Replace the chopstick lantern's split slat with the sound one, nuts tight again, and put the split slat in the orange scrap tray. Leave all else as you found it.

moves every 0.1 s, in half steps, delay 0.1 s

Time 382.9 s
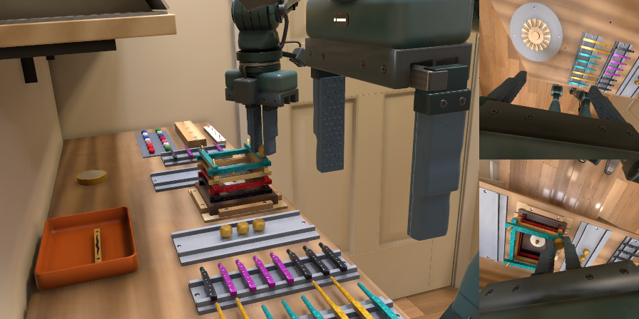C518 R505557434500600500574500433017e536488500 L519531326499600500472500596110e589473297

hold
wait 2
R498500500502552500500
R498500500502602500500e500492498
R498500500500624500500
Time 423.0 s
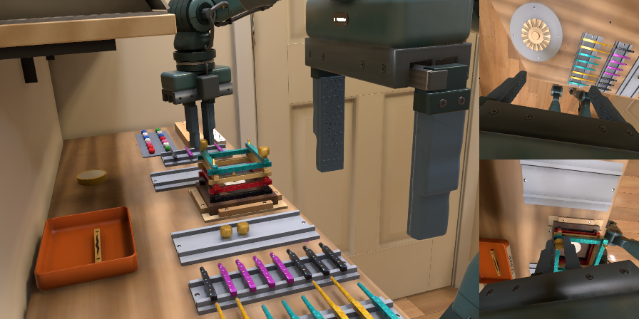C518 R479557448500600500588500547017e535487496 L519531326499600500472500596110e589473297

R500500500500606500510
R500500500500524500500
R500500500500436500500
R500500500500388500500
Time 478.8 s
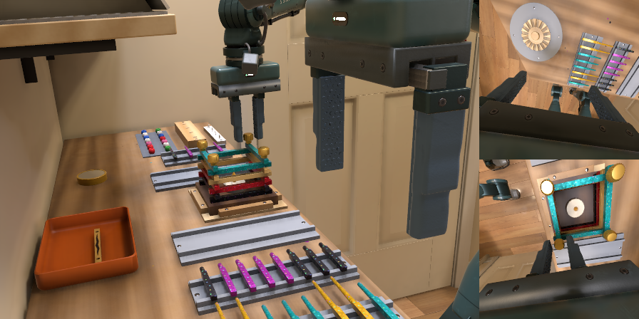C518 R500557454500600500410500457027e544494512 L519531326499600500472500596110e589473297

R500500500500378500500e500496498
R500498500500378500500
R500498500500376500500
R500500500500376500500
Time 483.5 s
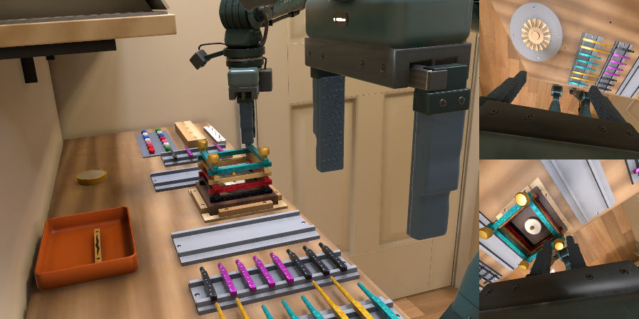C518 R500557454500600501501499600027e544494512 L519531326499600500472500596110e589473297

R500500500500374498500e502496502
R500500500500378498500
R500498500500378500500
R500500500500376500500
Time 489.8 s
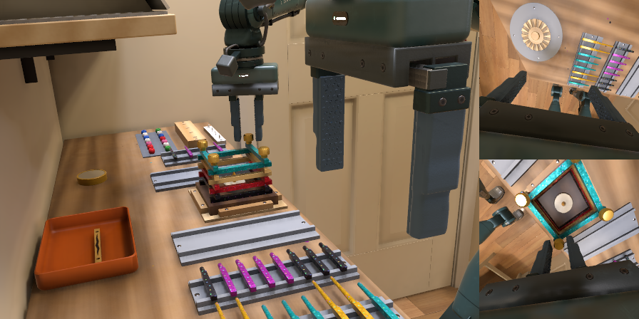C518 R500557454500600500400500500027e544493512 L519531326499600500472500596110e589473297

R500500500500378498500e502498502
R500500500500376498500
R500498500500378500500
R500500500500378500500
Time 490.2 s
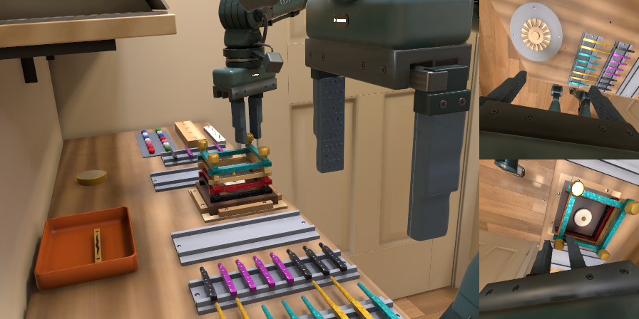C518 R499558454500600500437500423027e544494512 L519531326499600500472500596110e589473297

R500500500500376500500e500496498
R500500500500378500500
R500500500500376500500
R500500500500384500484
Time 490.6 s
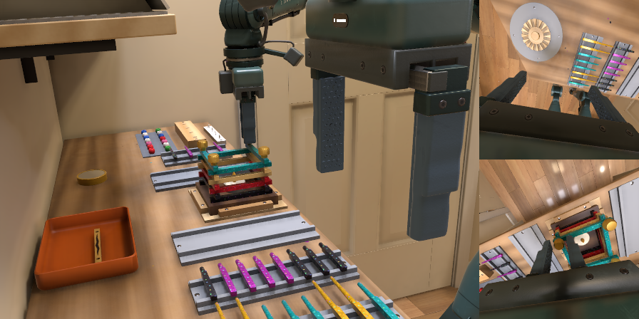C518 R500557454500600500521500402027e544494513 L519531326499600500472500596110e589473297

R500500500500422500500
R500500500500464500500
hold
R500500500500498500500
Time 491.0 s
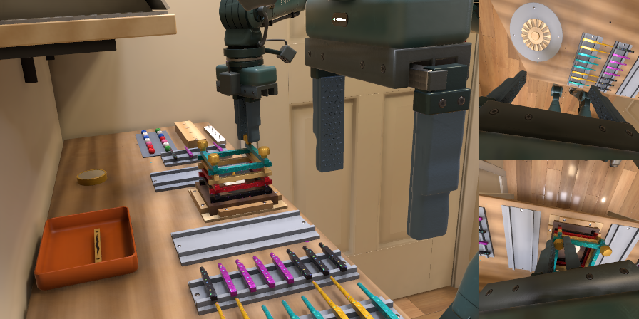C518 R500557454500600500563500423017e544494513 L519531326499600500472500596110e589473297

R500500500500500500492
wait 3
R500500500500550500500e500496500
R500500500500600500500
R500500500500622500500
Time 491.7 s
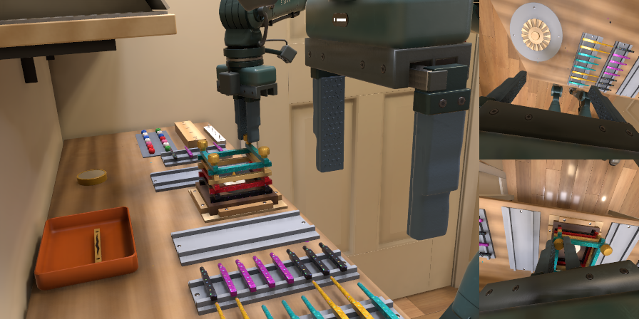C518 R500558454500600500553500415017e544494513 L519531326499600500472500596110e589473297

R500500500500624500500e500496498
R500500500500624500500
R500500500500624500500
R500500500500624500500
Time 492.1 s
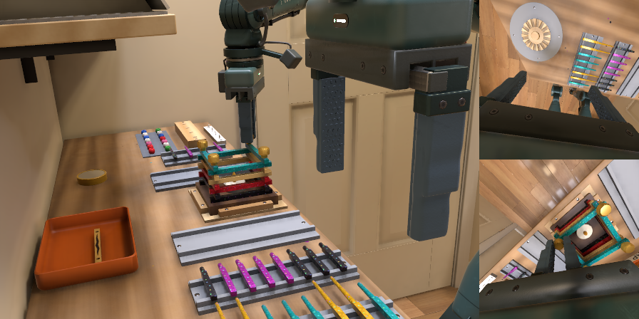C518 R500558454500600500468500405017e544494512 L519531326499600500472500596110e589473297

R500500500500624500500
R500500500500624500500e500494498
R500500500500624500500
R500500500500624500500
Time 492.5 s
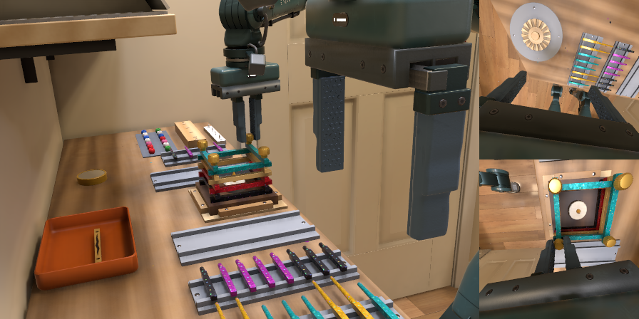C518 R500558454500600500406500467017e544494512 L519531326499600500472500596110e589473297

R500500500500624500500
R500500500500624500500
R500500500500624500500e500498500
R500500500500624500500
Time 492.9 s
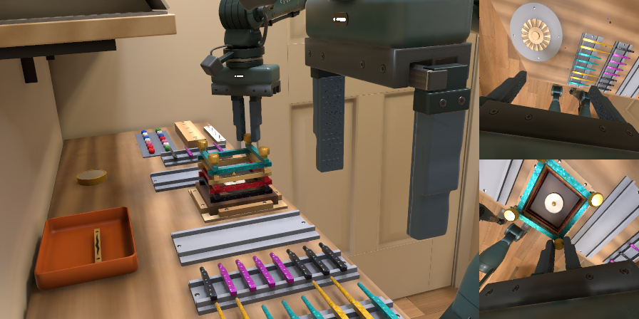C518 R500558454500600500415500553017e544494512 L519531326499600500472500596110e589473297

R500500500500626500500
R500500500500624500500e500496498
R500500500500624500500
R500500500500624500500
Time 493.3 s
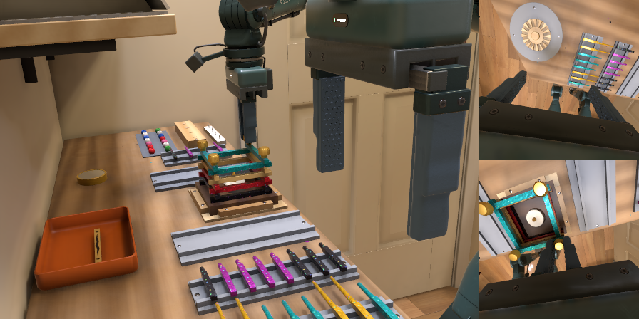C518 R500558454500600500489500599017e544494512 L519531326499600500472500596110e589473297

R500500500500626500500
R500500500500624500500
R500500500500624500500e500498500
R500500500500622500500
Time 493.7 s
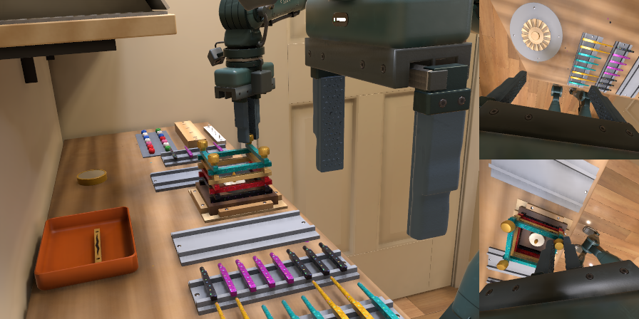C518 R500558454500600500572500570017e544494513 L519531326499600500472500596110e589473297

R500500500500608500510
R500500500500524500500
R500500500500434500500e500494498
R500500500500386500500
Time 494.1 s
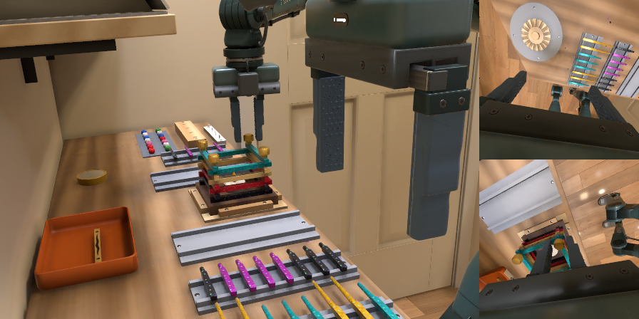C518 R499558454500600500599500516027e544494513 L519531326499600500472500596110e589473297

R500500500500378500500
R500500500500376500500
R500500500500376500500
R500500500500378500500e500498500
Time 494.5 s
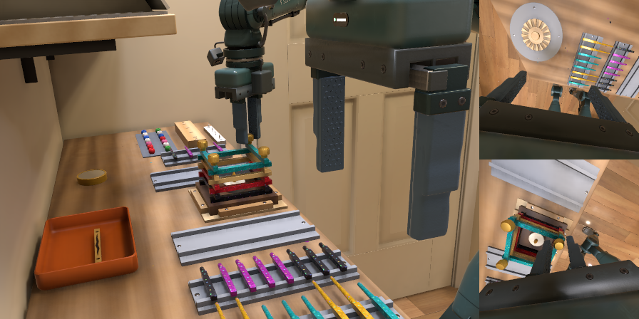C518 R500558454500600500553500585027e544494512 L519531326499600500472500596110e589473297

R500500500500376500500
R500500500500376500500
R500502500500376500500
R500500500500378500500e502498502
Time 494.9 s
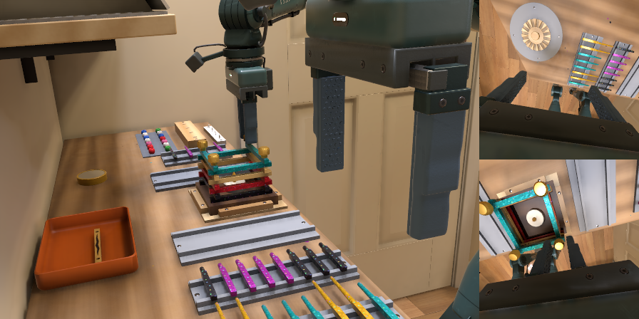C518 R500558454500600500467500594027e544494512 L519531326499600500472500596110e589473297

R500500500500378500500
R500498500500376500500
R500500500500376500500
R500500500500376500500e502494502
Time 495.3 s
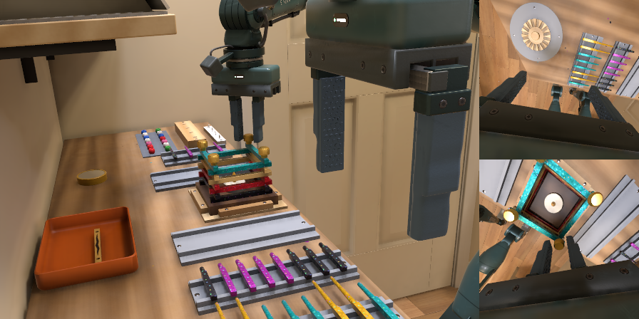C518 R499558454500600500406500534027e544494512 L519531326499600500472500596110e589473297

R500500500500376500500
R500498500500378498500
R500500500500378498500
R500502500500376500500
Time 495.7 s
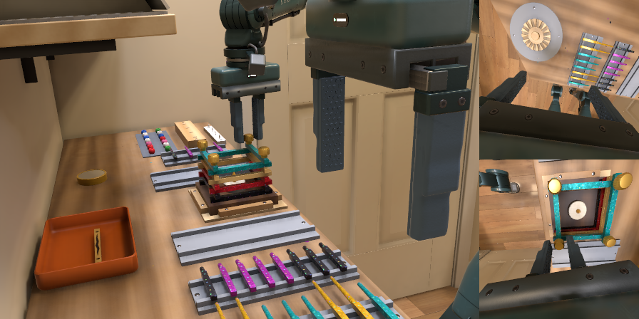C518 R500558454500600500415500448027e544494512 L519531326499600500472500596110e589473297

R500502500500376500500e500498500
R500500500500378500500
R500498500500378500500
R500500500500376500500
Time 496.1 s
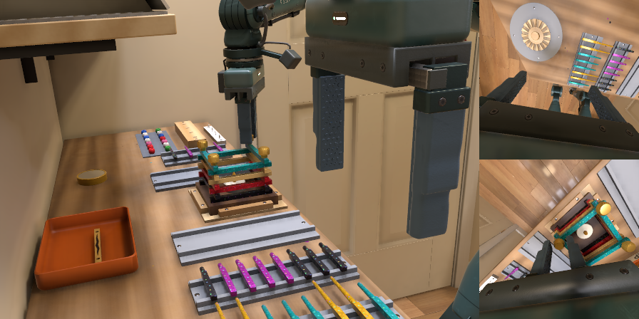C518 R499558454500600500487500401027e544494512 L519531326499600500472500596110e589473297

R500500500500384500482e500498498
R500500500500424500500
R500500500500464500500
R500500500
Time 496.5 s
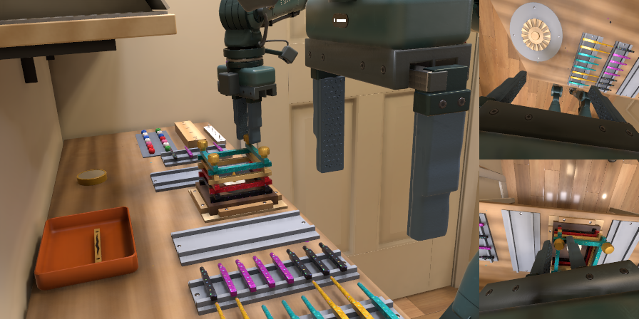C518 R500558454500600500560500420027e544494513 L519531326499600500472500596110e589473297

R500500500500498500500
hold
hold
hold
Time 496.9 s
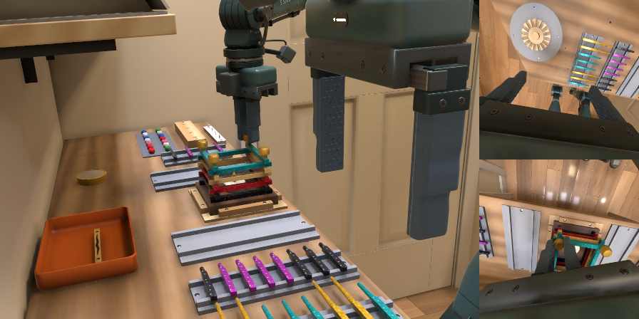C518 R500558454500600500563500423017e544494513 L519531326499600500472500596110e589473297

hold
R500500500500548500500
R500500500500596500500
R500500500500616500500
R500500500500618500500e500496498
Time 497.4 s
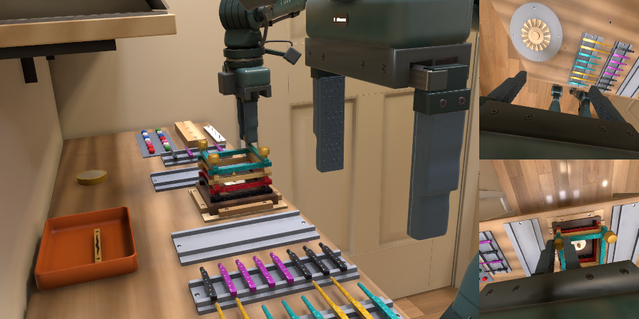C518 R500558454500600500525500403017e544494513 L519531326499600500472500596110e589473297

R500500500500618500500
R500500500500616500500
R500500500500618500500
R500500500500618500500e500496498
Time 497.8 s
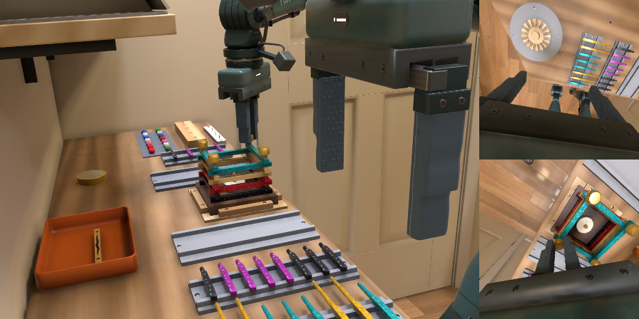C518 R500558454500600500444500417017e544494513 L519531326499600500472500596110e589473297

R500500500500620500500
R500500500500618500500
R500500500500618500500
R500500500500616500500
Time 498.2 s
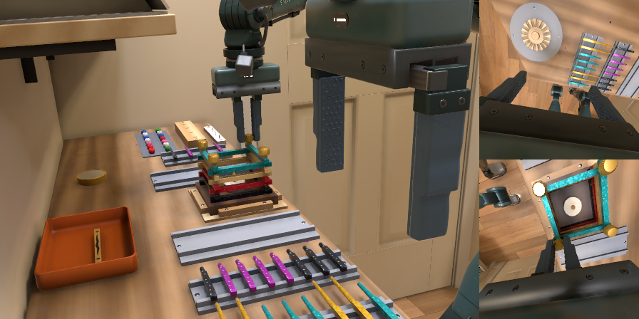C518 R500558454500600500401500489017e544494513 L519531326499600500472500596110e589473297

R500500500500618500500e500494498
R500500500500618500500
R500500500500618500500
R500500500500618500500
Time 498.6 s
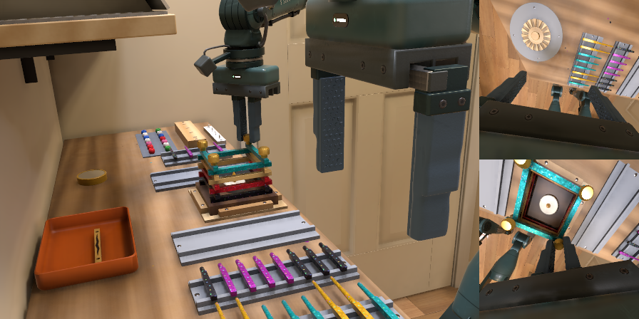C518 R499558454500600500426500568017e544493512 L519531326499600500472500596110e589473297

R500500500500616500500
R500500500500618500500e500498500
R500500500500618500500
R500500500500618500500
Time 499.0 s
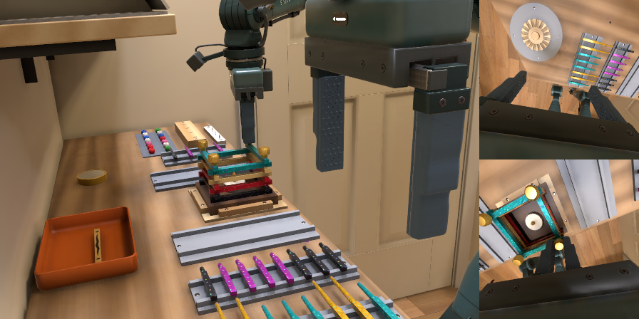C518 R499558454500600500503500600017e544494513 L519531326499600500472500596110e589473297

R500500500500618500500e500496498
R500500500500616500500
R500500500500618500500
R500500500500616500500
